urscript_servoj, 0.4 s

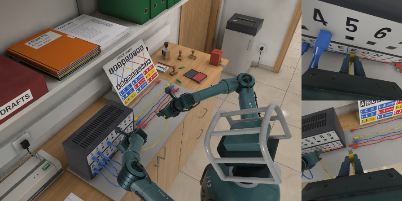R joints 125 60 -117 121 -112 65 67, 513 -247 213, 67 0 -74, 0 -100 1, 14. L joints 103 -3 -122 69 -107 55 85, 628 -35 84, 63 2 -78, 2 -100 -1, 14. Torso joints 403. Base. Camera 14 575 1150, 42 -62 -66, -83 -56 0
servoj([2.1793, 1.0395, -2.0391, 2.1175, -1.9511, 1.1300, 1.1730]) # right
rq_move(223) # right
servoj([1.8049, -0.0441, -2.1297, 1.2079, -1.8702, 0.9633, 1.4894]) # left
rq_move(223) # left
set_torso([0.403])
set_base([0.000, 0.000, 0.0000])

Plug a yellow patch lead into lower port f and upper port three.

servoj([2.1749, 1.0361, -2.0402, 2.1091, -1.9501, 1.1252, 1.1689]) # right
rq_move(255) # right
servoj([1.7895, -0.0496, -2.1325, 1.1656, -1.8803, 0.9427, 1.4676]) # left
rq_move(255) # left
set_base([0.000, 0.000, -0.0001])
